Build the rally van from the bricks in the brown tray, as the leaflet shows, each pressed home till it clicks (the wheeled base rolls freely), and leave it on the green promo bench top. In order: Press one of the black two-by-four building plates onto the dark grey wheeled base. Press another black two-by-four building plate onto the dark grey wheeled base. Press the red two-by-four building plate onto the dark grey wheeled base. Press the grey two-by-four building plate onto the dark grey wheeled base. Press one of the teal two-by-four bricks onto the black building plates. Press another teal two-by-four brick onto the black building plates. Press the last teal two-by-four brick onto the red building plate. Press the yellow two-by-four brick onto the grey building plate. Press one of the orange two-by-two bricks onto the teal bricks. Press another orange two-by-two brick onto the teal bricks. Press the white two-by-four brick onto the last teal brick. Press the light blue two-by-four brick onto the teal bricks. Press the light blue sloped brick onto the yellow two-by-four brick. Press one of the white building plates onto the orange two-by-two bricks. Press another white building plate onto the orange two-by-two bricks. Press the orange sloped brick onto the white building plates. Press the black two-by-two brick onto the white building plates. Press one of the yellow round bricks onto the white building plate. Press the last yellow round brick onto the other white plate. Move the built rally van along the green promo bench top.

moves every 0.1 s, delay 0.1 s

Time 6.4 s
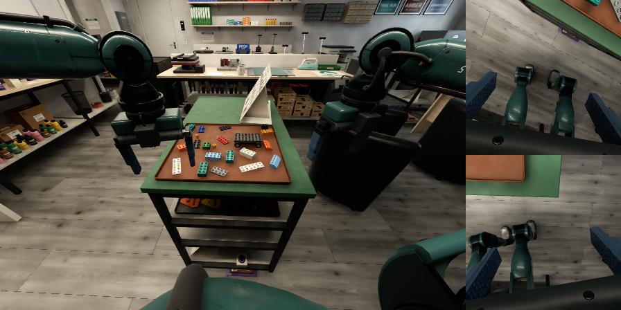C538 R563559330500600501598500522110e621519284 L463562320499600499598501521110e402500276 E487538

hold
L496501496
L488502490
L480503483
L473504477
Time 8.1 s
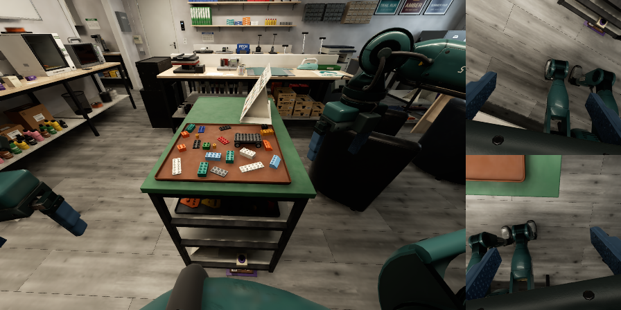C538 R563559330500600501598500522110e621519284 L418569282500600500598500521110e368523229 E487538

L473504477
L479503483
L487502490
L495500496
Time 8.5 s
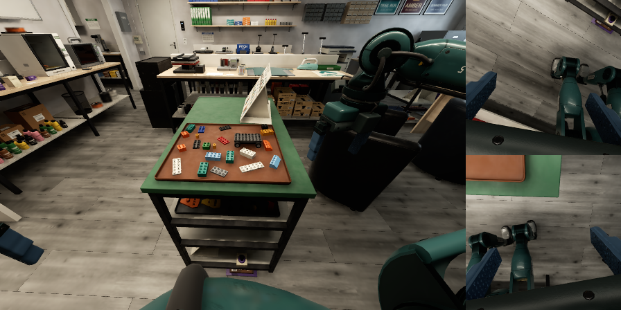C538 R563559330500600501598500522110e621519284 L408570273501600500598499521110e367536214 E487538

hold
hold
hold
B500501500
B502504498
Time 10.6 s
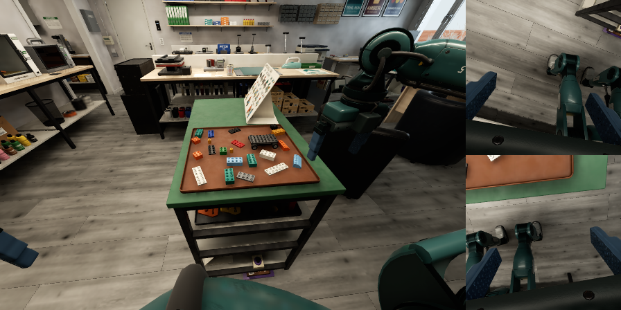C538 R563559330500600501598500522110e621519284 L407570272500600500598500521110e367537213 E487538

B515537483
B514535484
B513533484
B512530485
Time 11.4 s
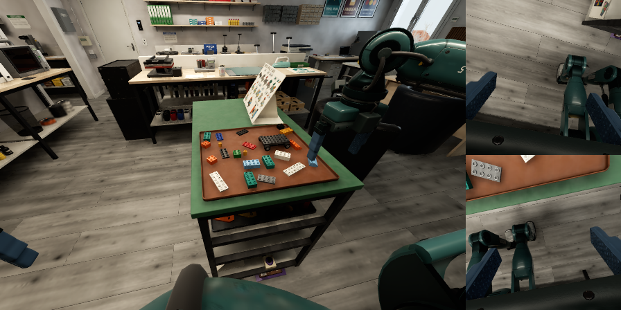C538 R563559330500600501598500522110e621519284 L408570272500600499598500521110e367537212 E487538

B506515493
B504511495
B503508497
hold
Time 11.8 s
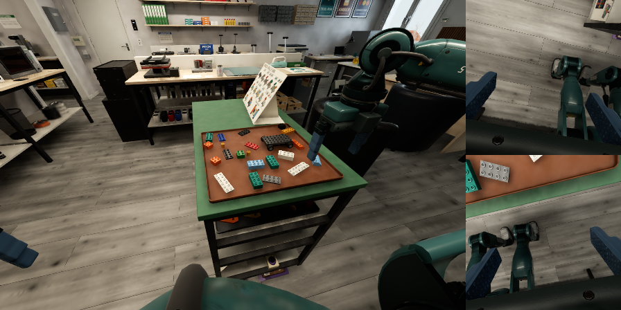C538 R563559330500600501598500522110e621519284 L407570272500600499598500521110e367537212 E487538

B501502499
B501504498
B503508496
B504512495
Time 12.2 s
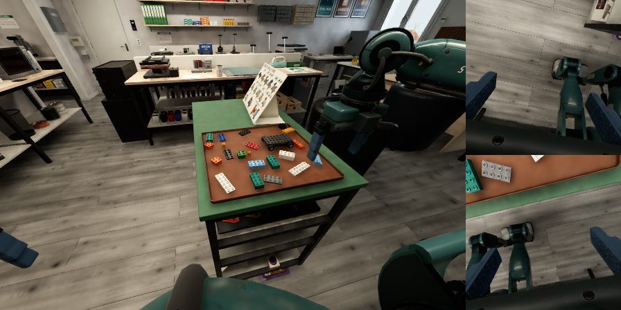C538 R563560330500600501598500522110e621519284 L407570272500600500598500521110e367537212 E487538

B505516493
B506519492
B508522490
B509526489
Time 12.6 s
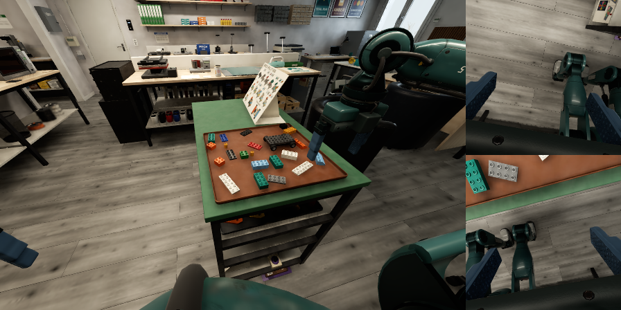C538 R563559330500600501598500522110e621519284 L407570272500600500598500521110e367537213 E487538

B510528488
B511531487
B511533486
B512534485
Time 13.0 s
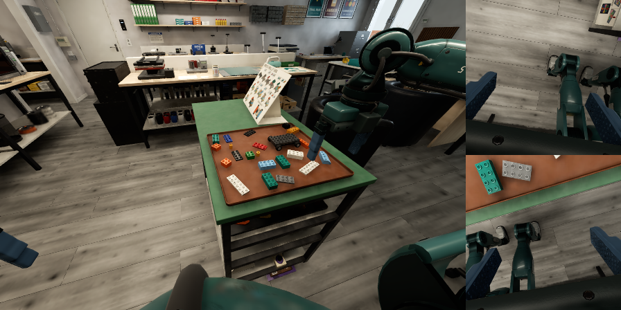C538 R563559330500600501598500522110e621519284 L407570272500600500598500521110e367537213 E487538

B512535484
B513537483
B513539483
B514539483
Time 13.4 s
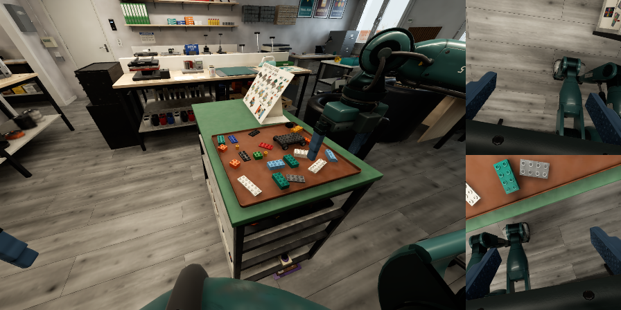C538 R563560330500600501598500522110e621519284 L407570272500600499598500521110e367537212 E487538

B514539483
B513538483
B513537484
B513537484
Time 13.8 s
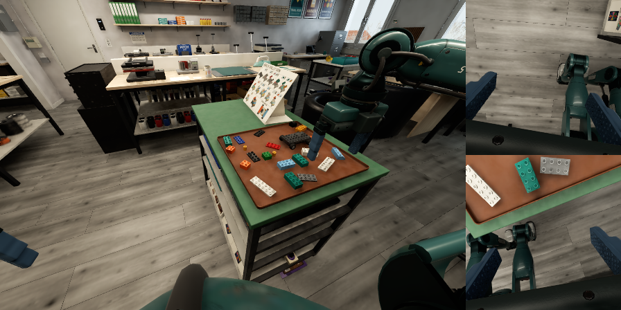C538 R563559330500600501598500522110e621519284 L407570272500600499598500521110e367537212 E487538

B512536485
B512534485
B511532486
B510530487
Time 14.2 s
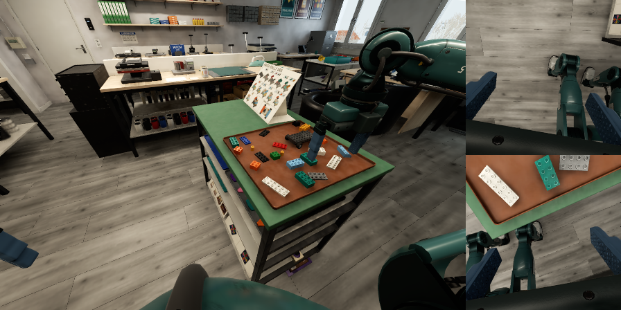C538 R563559330500600501598500522110e621519284 L407570272500600500598500521110e367537213 E487538

B509527488
B509524489
B508521491
B506518492
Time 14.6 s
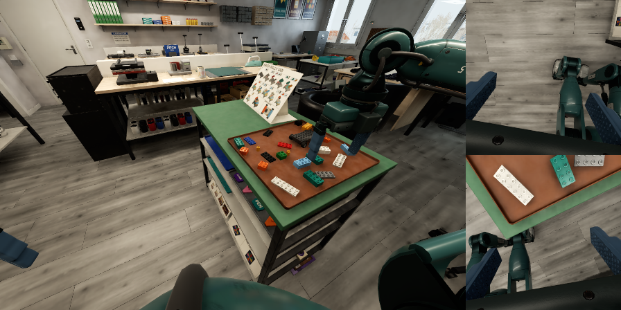C538 R563559330500600501598500522110e621519284 L407570272500600500598500521110e367537213 E487538

B505515493
B504512495
B502508497
hold
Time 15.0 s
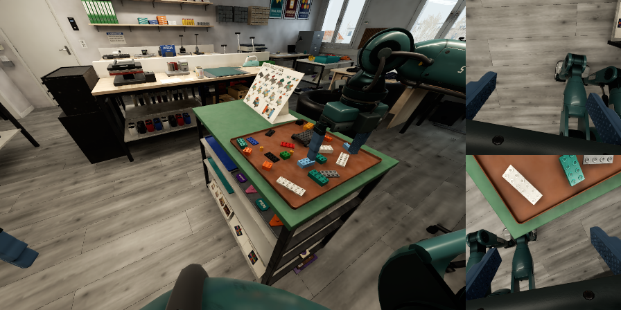C538 R563559330500600501598500522110e621519284 L407570272500600500598500521110e367537213 E487538

B503502498
B510504495
L499501501 B520509491
B530513487
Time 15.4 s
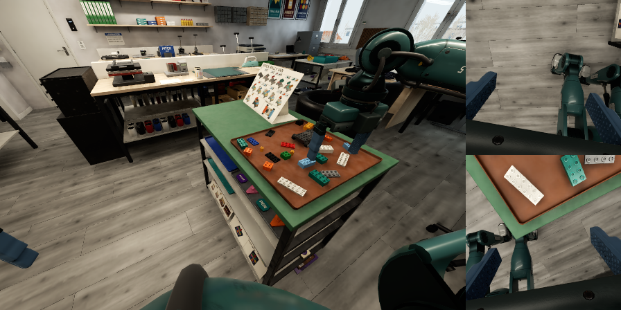C538 R563559330500600501598500522110e621519284 L407570272500600500598500521110e367537213 E487538

B539517482
B546520478
B553523476
B557525474
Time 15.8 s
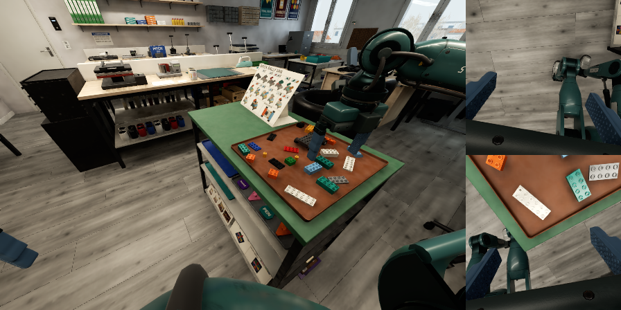C538 R563559330500600501598500522110e621519284 L407570272500600500598500521110e367537213 E487538

B560526472
B562526471
B562526471
B560525472
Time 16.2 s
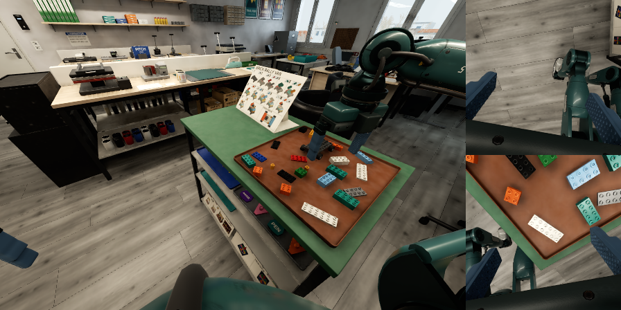C538 R563559330500600501598500522110e621519284 L407570272500600500598500521110e367537213 E487538

B556524474
B551521477
B545519479
B537516482
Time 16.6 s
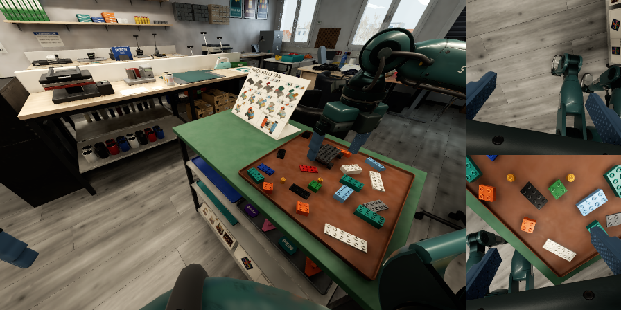C538 R563559330500600501598500522110e621519284 L407570272500600499598500521110e367537212 E487538

L501500499501499500500 B528513486
L501499499 B519508491
B509504496
hold
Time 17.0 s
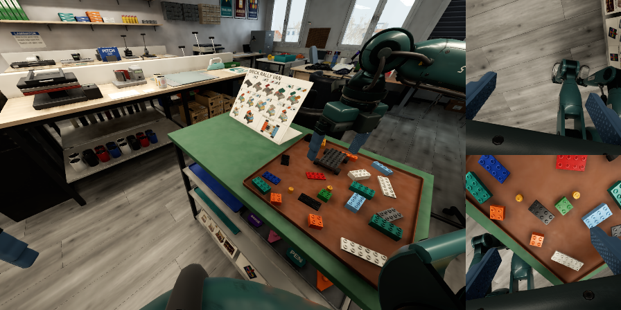C538 R563559330500600501598500522110e622519284 L408571272500600500598500521110e367538212 E487538

hold
hold
hold
R500504505500506500461
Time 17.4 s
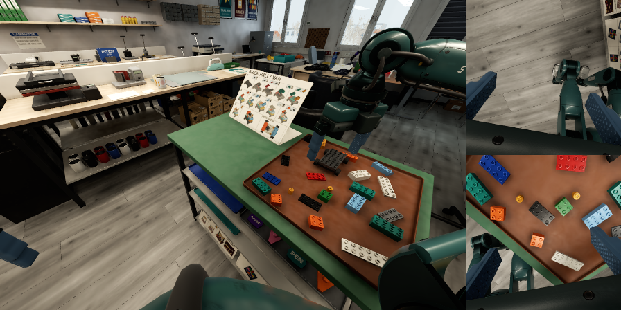C538 R563559330500600501598500522110e621519284 L407570272500600500598500521110e367538212 E487538

R499507510500512500500
R499512516500520500500
R498516521500526500500
R498519524500530500500
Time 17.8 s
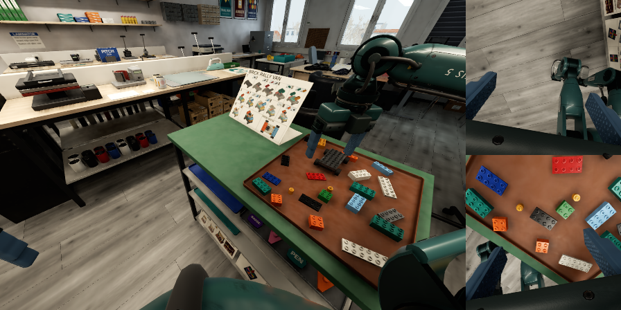C538 R563562334500600501600500505090e620518286 L407570272500600500598500521110e367538212 E487538

R498520525500532500500
R499520526500533499500
R498520526501534499500
R498521526501534500500
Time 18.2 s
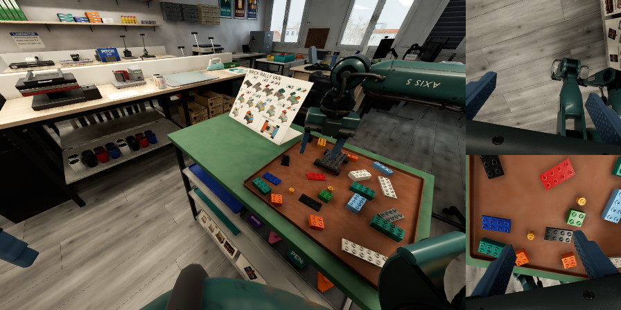C538 R562571345500600500591500459071e615517292 L407570272500600500598500521110e367538212 E487538

R498520526501533500500e489509517
R498520526501533500500
R498520526501533500500
R498520527501533500500
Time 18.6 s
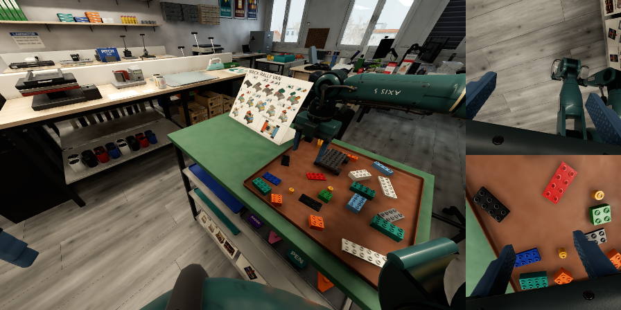C538 R561580356500600500560500420071e610519300 L407570272500600500598500521110e367538212 E487538

R498520526501533500500
R498520526500533500500
R498520526500533500500
R498519525501531500500e481504515
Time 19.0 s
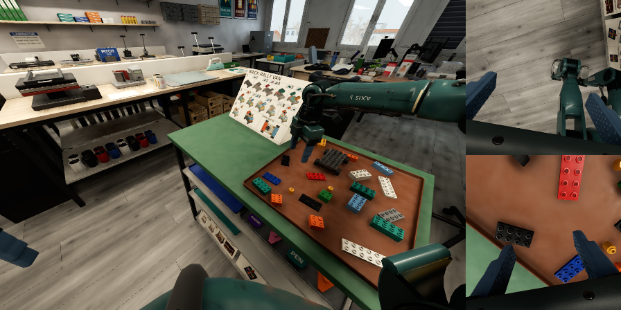C538 R560588368500600499514499401071e603521307 L407570272500600500598500521110e367538212 E487538

R499516522501528500500
R499512517501522500500
R499509511501514500500
R499504505501507500500
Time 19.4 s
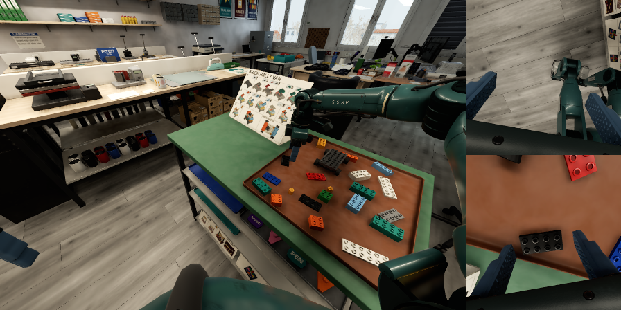C538 R559596377500600499473499404071e595524313 L407570272500600500598500521110e367538212 E487538

hold
hold
hold
hold
R494502502
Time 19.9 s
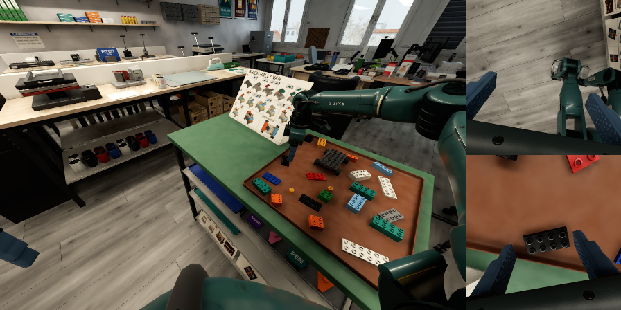C538 R559597379500600500466500406071e594525314 L407570272500600500598500521110e367538212 E487538

R488505503500499499500
R490512502
R497517500
R501519500
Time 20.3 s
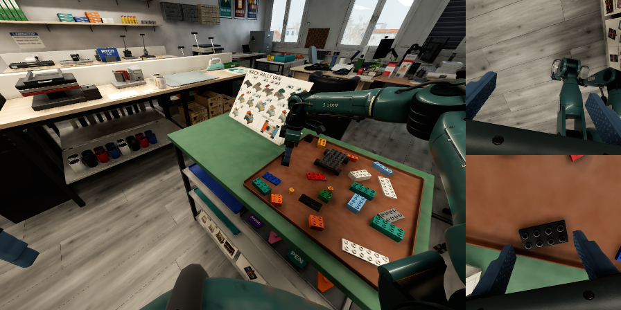C538 R556599379501600500467500405071e591526316 L407570272500600500598500521110e367538212 E487538

R501516500
R500509500
hold
R500500500
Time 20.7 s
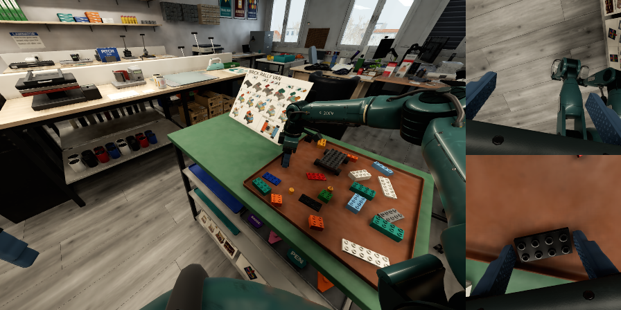C538 R556606379501600500467500406071e591529317 L407570272500600500598500521110e367538212 E487538

R500500500500500500460
R500500500500500500460
R500500500500500500460
R500500500500500500490
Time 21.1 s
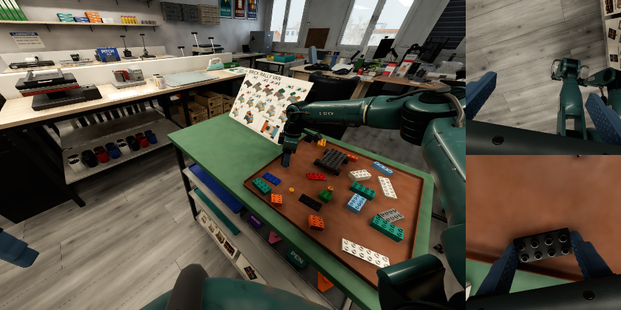C538 R556606379501600500467500406063e591529317 L407570272500600500598500521110e367538212 E487538

R500500500500500500490
R500500500500500500490
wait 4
R500491500
R501481500500499500500
R510473500500493500500
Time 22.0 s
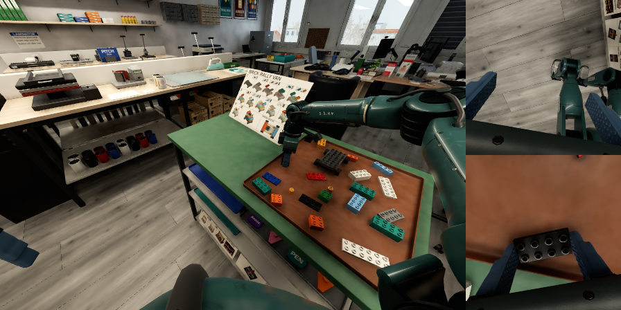C538 R556605379501600500467500406062e591528316 L407570272500600500598500521110e367538212 E487538

R521473499499487500500
R534482498499479501500
R543492498499472501500e521499486
R548498498499469500500
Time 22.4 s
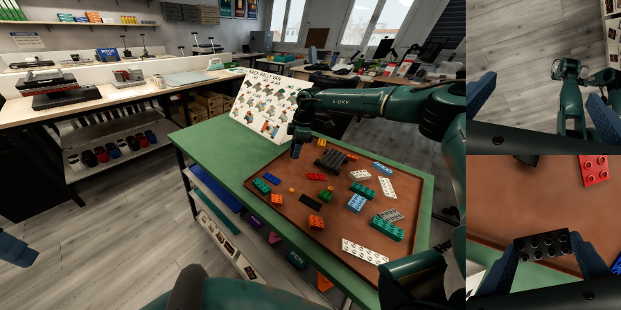C538 R564594379500600500486500401062e597525313 L407570272500600500598500521110e367538212 E487538

R548499498500469500500
R548499498500469500500
R548499498500469500500
R544499498500471499500
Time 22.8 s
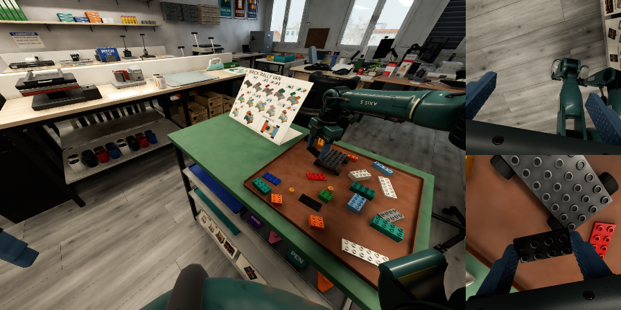C538 R585594378500600500532500405062e605527307 L407570272500600500598500521110e367538212 E487538

R539499498500475499500
R529499499499481500500
R520499499499487500500
R510500500500493499500
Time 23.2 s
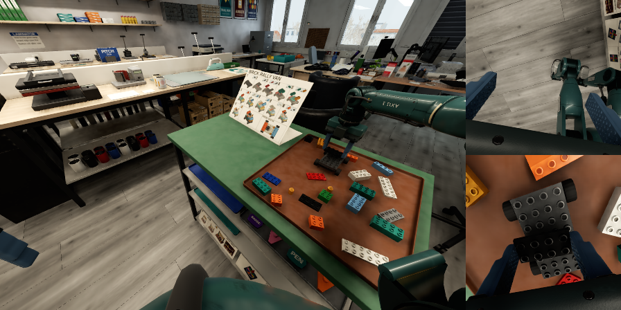C538 R602593378500600500564500423062e610529303 L407570272500600500598500521110e367538212 E487538

hold
R500500500
R499500500500500500500
hold
R500503501
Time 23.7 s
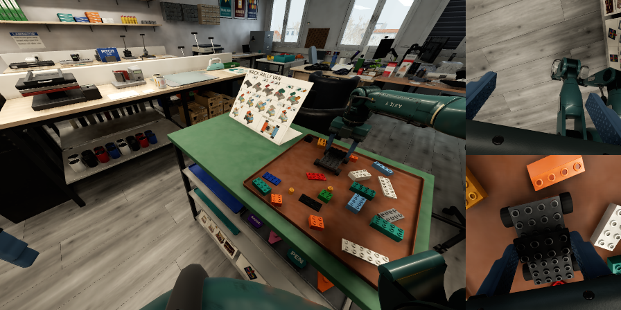C538 R604593377501600500568500427062e610530303 L407570272500600500598500521110e367538212 E487538

R500507501501499500500
R500508501
R500506500501500500500
R500505500
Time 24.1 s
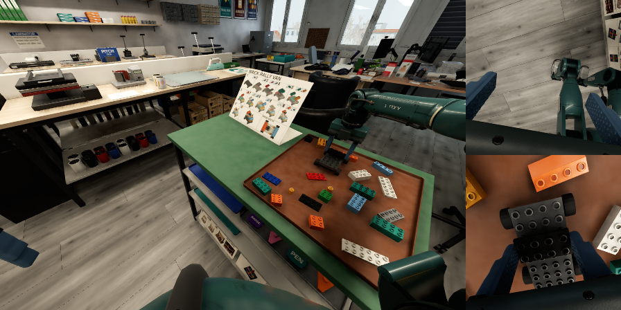C538 R604595378501600501569500428062e610530303 L407570272500600500598500521110e367538212 E487538

R500506500
R500508500
R500511500
R500516500499500500500
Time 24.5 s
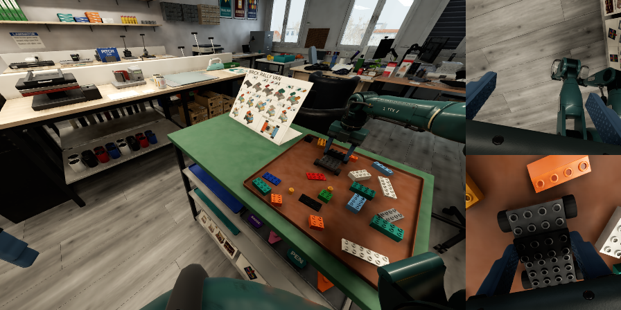C538 R604597378501600501569501427062e610531303 L407570272500600500598500521110e367538212 E487538

R501521500498500500500
R501519500
R500519500498500500500
hold
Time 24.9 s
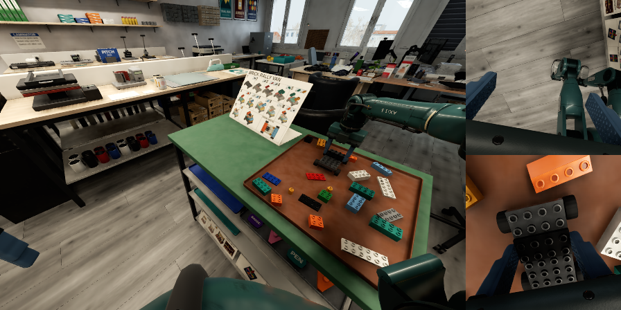C538 R605598379500600502569501427063e610532305 L408571273500600501598499521110e368538213 E487538

hold
R500519499
R500518500
R500510500499500500500e499498501
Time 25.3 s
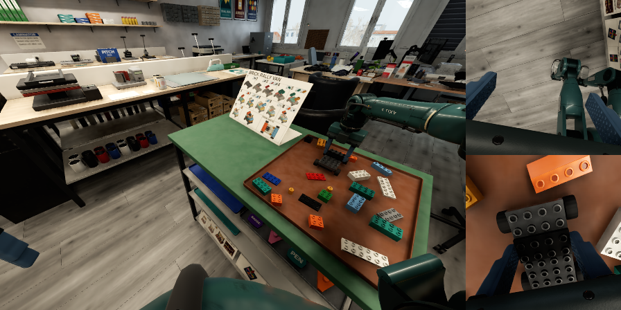C538 R605598379500600501569501427063e610532305 L408571272500600501598499521110e368538213 E487538

R500502500500500500510
R500500500500500500509
hold
hold
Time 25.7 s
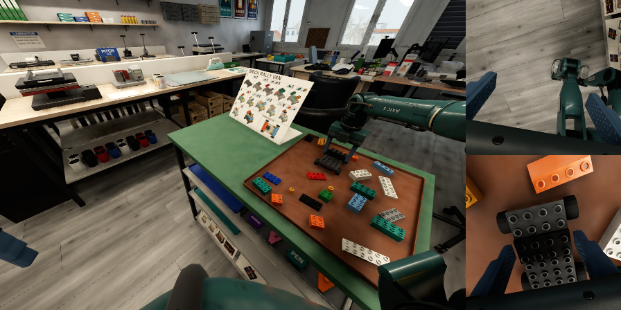C538 R604598378500600501569501427071e610530303 L407570272500600500598500521110e367537212 E487538

R499498500
R499490500
R497481497
R486483484500499500503
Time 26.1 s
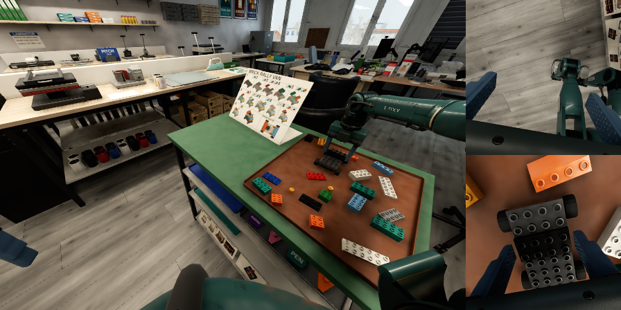C538 R604596378500600501569501427072e610530303 L407570272500600500598500521110e367537212 E487538

R474491470499499500500
R466498460499499500500
R462503455499498500500
R460505453499498501500
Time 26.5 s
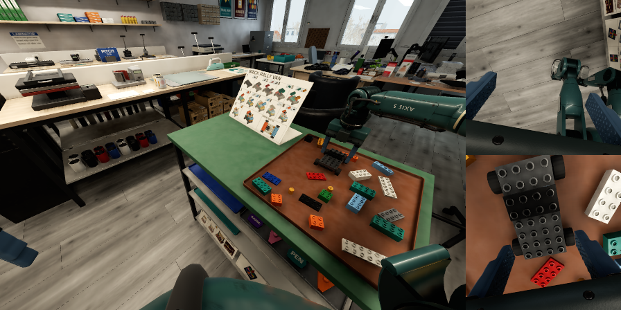C538 R595591367501600501570500428075e617528295 L407570272500600500598500521110e367537212 E487538

R459504453499498501500
R460504454e509502486
R460504454499498501500
R462504456499498501500
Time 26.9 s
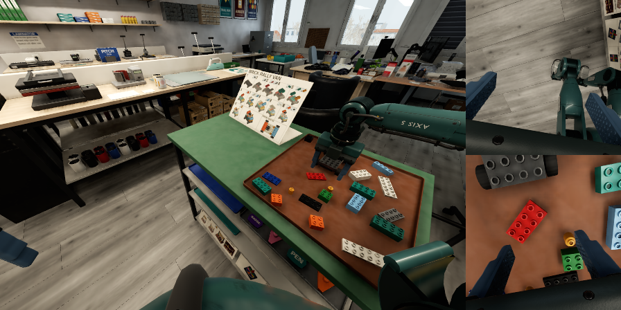C538 R578593347501600501572500430075e623530286 L407570272500600500598500521110e367537212 E487538

R466504460
R474503470499499501500
R482503480
R491502489
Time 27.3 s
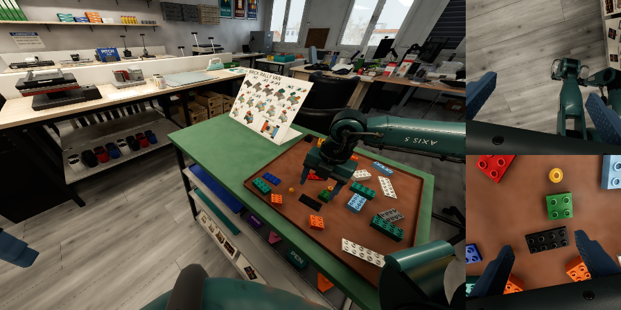C538 R564594330500600501573500432075e624531285 L407570272500600500598500521110e367538212 E487538

hold
hold
hold
R502507501
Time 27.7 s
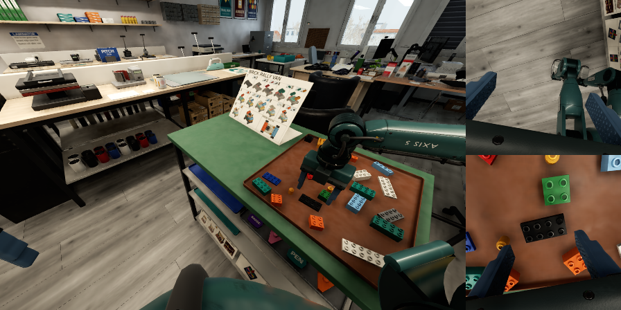C538 R561595327500600500574500432075e623531285 L407570272500600500598500521110e367538212 E487538

R503514501500499500500
R503518501
R501519501
R500517500
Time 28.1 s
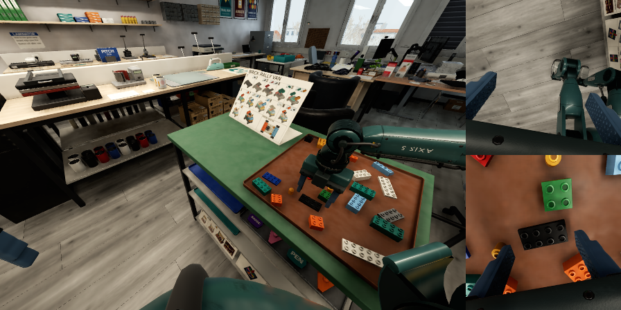C538 R562600328500600500574500433075e623533285 L407570272500600500598500521110e367538212 E487538

R500514499
R500508500
hold
hold
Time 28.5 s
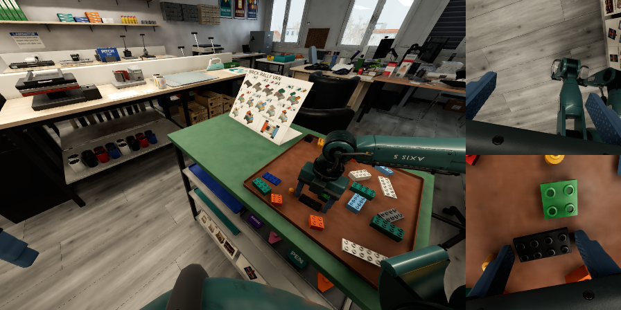C538 R562606328500600500574500433075e623534286 L407570272500600500598500521110e367538212 E487538

R500500500500500500460
R500500500500500500460
R500500500500500500460
R500500500500500500460
R500500500500500500490
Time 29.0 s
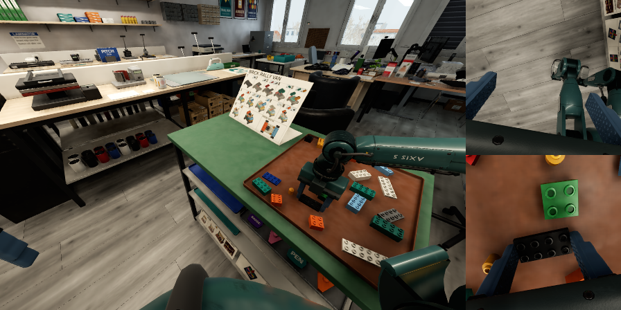C538 R562606328500600500574500433063e623534286 L407570272500600500598500521110e367538212 E487538

R500500500500500500490
R500500500500500500490
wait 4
R500490500
R501479501
R505469506
